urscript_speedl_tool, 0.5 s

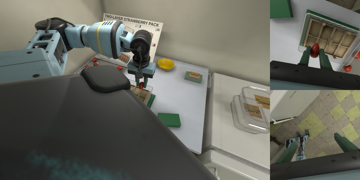R 425 325 -225, 0 100 0, 60 0 -80, 110. L 32 412 387, 5 100 -2, -94 5 35, 26. Base. Head 53 50. Camera 525, 0 76 65, 100 0 0

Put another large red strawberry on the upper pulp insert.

speedl(in_tool([0.000, 0.000, 0.000, 0.00, 0.00, 0.00]), a=5) # right
rq_move(0) # right
speedl(in_tool([0.001, -0.033, 0.004, 0.01, -0.01, 0.16]), a=5) # left
rq_move(199) # left
set_base([0.000, 0.000, 0.000])
set_head([0.00, 0.00])
